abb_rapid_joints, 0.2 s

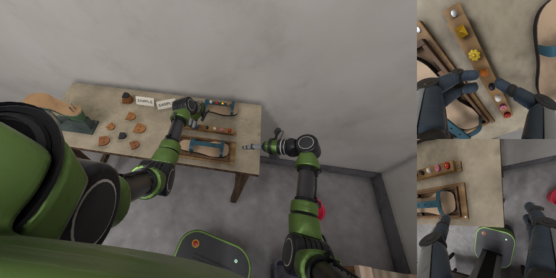R joints -5 11 83 57 -86 79, 572 -44 114, 23 31 -92, 20 -94 -26, 126, tips 0 -75 146, 12 74 147, -12 74 147. L joints 11 20 66 28 -48 139, 659 289 51, 8 -3 -100, 95 -31 9, 24, tips 0 21 130, 12 -20 130, -12 -20 130. Torso joints 712. Camera 98 25 922, 48 18 -86, 36 -93 0
T_ROB_R: MoveAbsJ [-5.1,11.4,83.0,56.9,-85.6,78.7], vmax, fine, tool0;
T_ROB_R: g_MoveTo 126.1;
T_ROB_R: Set_thumb [0.0,-74.8,145.6];
T_ROB_R: Set_index [11.5,73.6,146.7];
T_ROB_R: Set_middle [-11.5,73.6,146.7];
T_ROB_L: MoveAbsJ [11.1,19.7,65.7,28.2,-47.9,138.6], vmax, fine, tool0;
T_ROB_L: g_MoveTo 23.9;
T_ROB_L: Set_thumb [0.0,21.2,129.8];
T_ROB_L: Set_index [11.5,-19.8,130.2];
T_ROB_L: Set_middle [-11.5,-19.8,130.2];
Set_torso [712.2];

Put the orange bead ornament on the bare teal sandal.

T_ROB_R: MoveAbsJ [-5.1,11.4,82.9,56.9,-85.6,78.7], vmax, fine, tool0;
T_ROB_L: MoveAbsJ [11.1,20.1,62.7,29.3,-45.6,136.9], vmax, fine, tool0;
T_ROB_L: g_MoveTo 23.7;
T_ROB_L: Set_thumb [0.0,21.1,129.9];
T_ROB_L: Set_index [11.5,-19.5,130.2];
T_ROB_L: Set_middle [-11.5,-19.5,130.2];
